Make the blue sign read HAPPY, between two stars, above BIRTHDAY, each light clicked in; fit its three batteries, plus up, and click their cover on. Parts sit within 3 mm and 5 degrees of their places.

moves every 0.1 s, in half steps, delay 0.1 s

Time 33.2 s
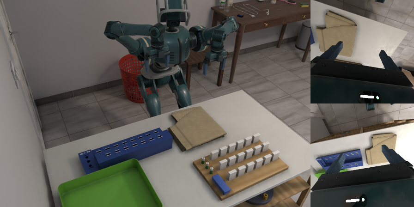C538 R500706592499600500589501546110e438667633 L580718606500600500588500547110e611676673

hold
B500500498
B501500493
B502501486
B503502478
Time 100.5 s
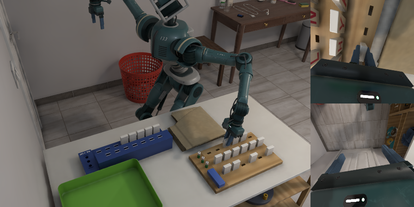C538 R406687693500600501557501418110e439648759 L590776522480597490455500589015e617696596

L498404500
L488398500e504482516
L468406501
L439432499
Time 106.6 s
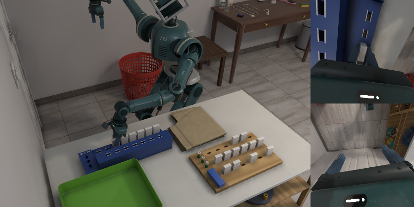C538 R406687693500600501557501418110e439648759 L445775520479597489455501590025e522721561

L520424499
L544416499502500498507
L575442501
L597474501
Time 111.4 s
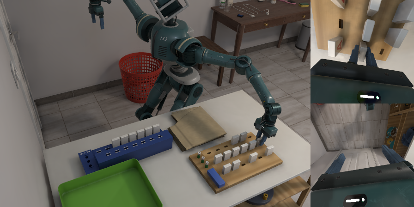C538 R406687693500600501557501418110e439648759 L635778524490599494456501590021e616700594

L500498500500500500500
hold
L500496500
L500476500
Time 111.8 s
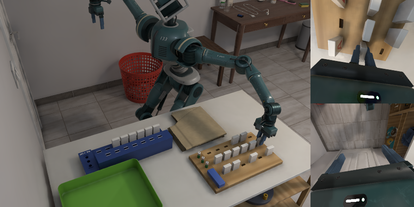C538 R406687693500600501557501418110e439648759 L635778524490599494455501589015e616699594

L500450500
L492424501
L480410499
L453418495e502462516
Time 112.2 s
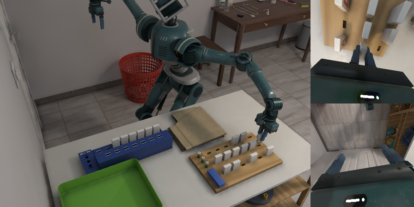C538 R406687693500600501557501418110e439648759 L634768524490599494455501589015e617694596

L424442491
L403468489
L395488490
L393496490
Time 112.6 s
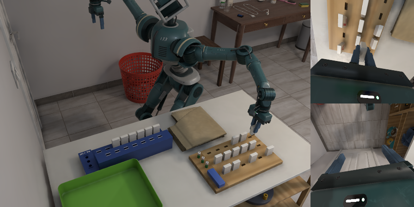C538 R406687693500600501557501418110e439648759 L619754522491599494455501589015e617686599

L391496488500500502500
L395496488e488500476
L395498488e486504472
L393498488e481504467
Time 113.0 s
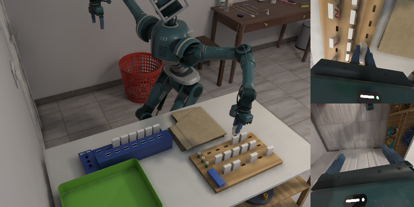C538 R406687693500600501557501418110e439648759 L596753520491599494455501589015e614684595

L391496488e478508463
L393494488500500502500
L395496490
L393496490
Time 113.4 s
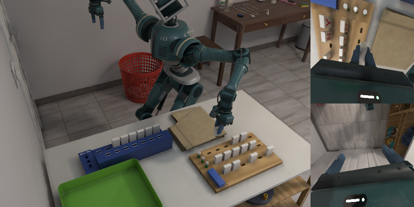C538 R406687693500600501557501418110e439648759 L572752517490599494455501589015e609685587

L394496494
L394496498
L393496502
L394496508
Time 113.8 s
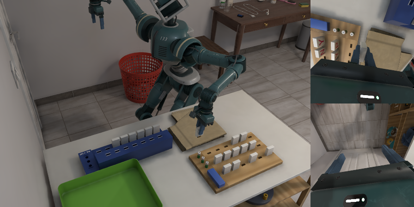C538 R406687693500600501557501418110e439648759 L549751516490599494455500590015e601690577

L395496514
L394496518500500502500
L394496522
L396496524
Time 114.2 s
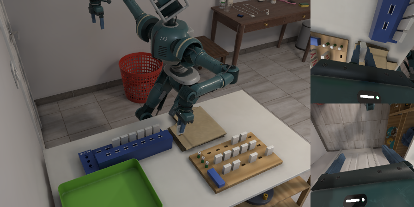C538 R406687693500600501557501418110e439648759 L525750518489599494455500590015e591700567

L400498523
L428510517
L457522511
L481518505
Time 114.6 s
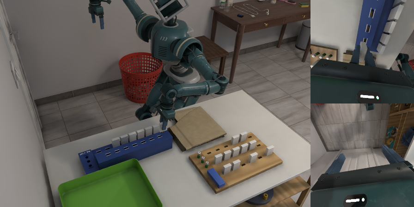C538 R406687693500600501557501418110e439648759 L505751523489599494455500590015e577709560

hold
hold
hold
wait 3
L500512502
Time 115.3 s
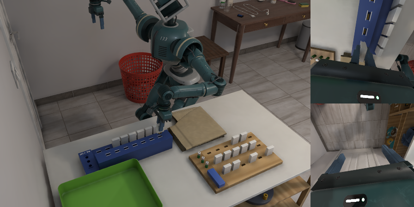C538 R406687693500600501557501418110e439648759 L502753524489599494455500590015e575711559

L498524502
L500524502500500498500e498496498
L500520500
L500516500
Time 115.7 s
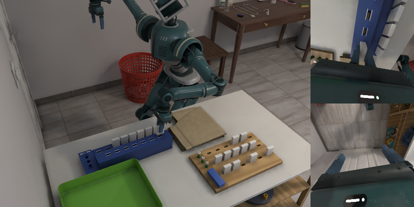C538 R406687693500600501557501418110e439648759 L502757524490599494456500590015e575711560

L500518500
L500520500
L500526500
L500536500
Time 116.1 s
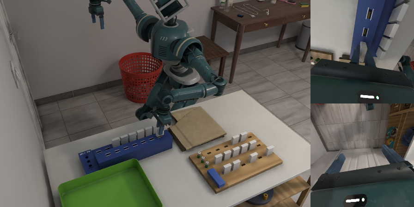C538 R406687693500600501557501418110e439648759 L502760524489599494455501589015e575711560

L500540500
L500540500
L500540500504500497500
hold
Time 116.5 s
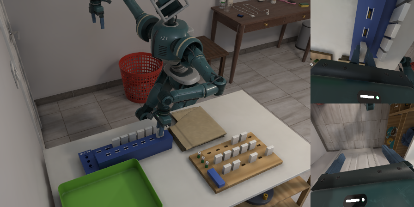C538 R406687694500600500557501418110e439648759 L502761524489599493455501589015e576711560

hold
L500516500
L502504502502500500510
L502502502
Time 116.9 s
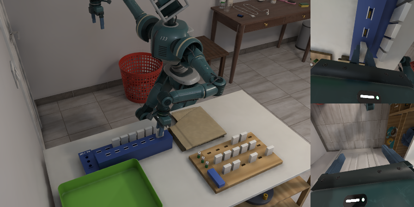C538 R406687693500600501556501417110e439648759 L502762524489599494455500589015e575711560

L500500500500500500500
hold
L500494500
L500474500
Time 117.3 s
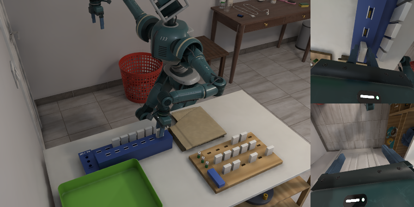C538 R406687693500600501557501418110e439648759 L502762524490599495455500589025e575711560

L500446500
L500420500
L502400500
L512394498
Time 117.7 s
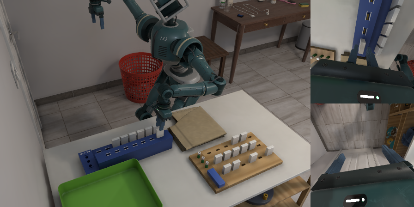C538 R406687693500600501557501418110e439648759 L502748524489599494455500589025e575710559

L528402496500500500507
L559428489
L589456484
L604482480
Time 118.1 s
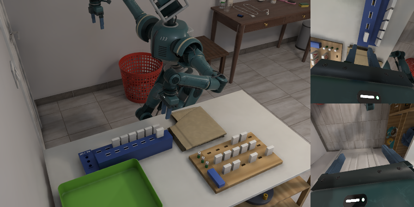C538 R406687693500600501557501418110e439648759 L512729522489599494455500589032e575706559

L606496480
L608500479
L610500479
L610500479e555474544
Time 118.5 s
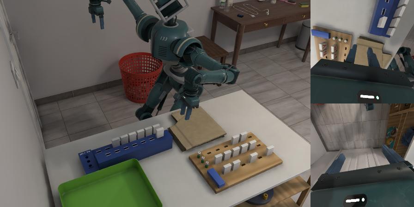C538 R406687693500600501557501418110e439648759 L535728518489599494455500589032e592699568

L606500480
L606502480
L606502480500500498500
L606500480
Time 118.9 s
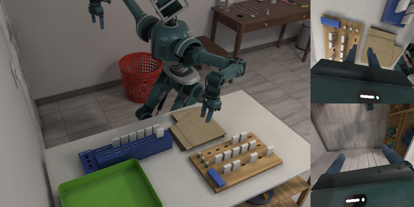C538 R406687693500600501557501418110e439648759 L559728513489599495455500589032e602693577

L606500480
L608502479
L606506480e510504511
L598526481
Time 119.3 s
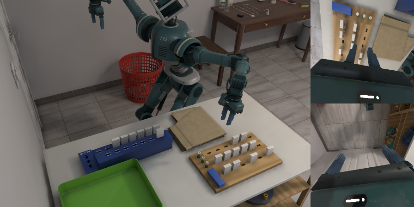C538 R406687693500600501557501418110e439648759 L583728509489599495455500589032e607690582

L584552483
L555578490
L523598494
L506608497
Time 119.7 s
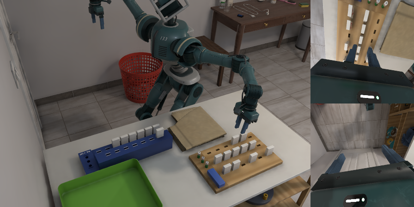C538 R406687693500600501557501418110e439648759 L598741506490599495455500589032e608692584

L500604500
L498588500
L500564500e497516494
L500534500e500516498
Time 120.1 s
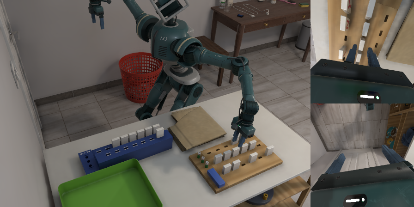C538 R406687693500600501557501418110e439648759 L599763506490599495455500589032e608695583

Le500504498
L500500500
hold
L500504500
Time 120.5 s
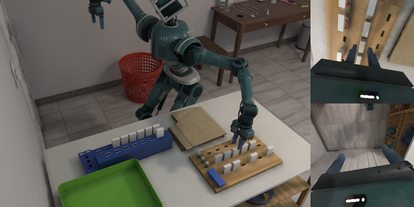C538 R406687693500600501557501418110e439648759 L599765506490599495455500589032e608697583

L500524500
L498544500500502500489
L500554500
L500552500498502500500
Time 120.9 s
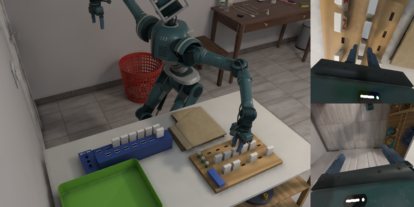C538 R406687693500600501557501418110e439648759 L599770506490599495455500589029e607697582

L500532500
hold
L500500500
L500500500500500500479
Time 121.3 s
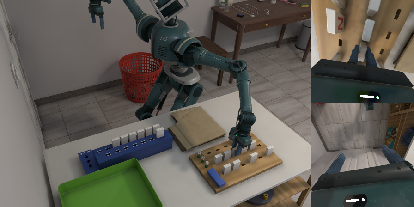C538 R406687693500600501557501418110e439648759 L599777506490599494456501590021e606699580

hold
hold
hold
L500496500
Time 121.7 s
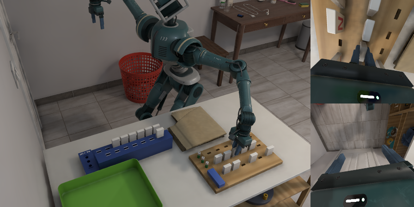C538 R406687693500600501557501418110e439648759 L599778506490599494456501590015e606699580

L500476500
L498450500
L488426502e513490516
L474412504e513492516
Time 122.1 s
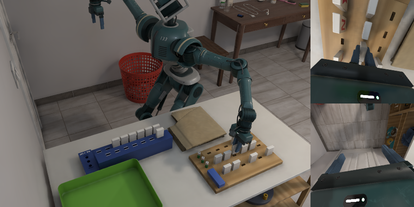C538 R406687693500600501557501418110e439648759 L598770506490599494456501590015e607697582

L449420508e507490509
L425438510e500488502
L406458510
L399472512502500502500
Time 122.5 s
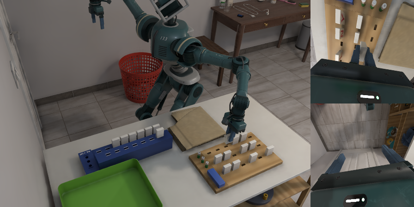C538 R406687693500600501557501418110e439648759 L585754508490599494456501590015e609695584

L395478514
L397476512
L399476512
L395476512
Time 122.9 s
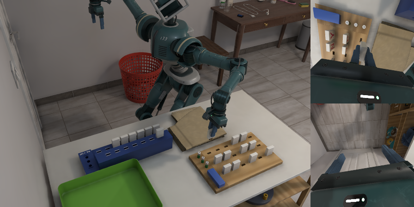C538 R406687693500600501557501418110e439648759 L563748510489599494456500590015e605695580

L397476514
L397476514
L397476512
L399476512500498500500
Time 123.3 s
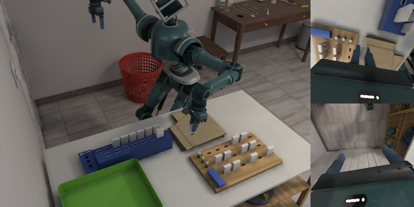C538 R406687693500600501557501418110e439648759 L540743513489599494456500590015e597697572

L397476512
L397476512
L397476514
L399478514
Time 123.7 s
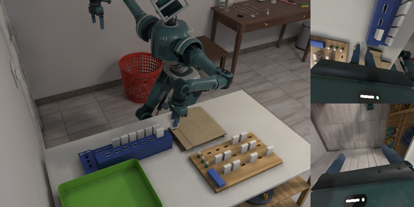C538 R406687693500600501557501418110e439648759 L517738516490599494455500589015e583702563

L399490512
L403506511
L429544509
L458578504500500502500
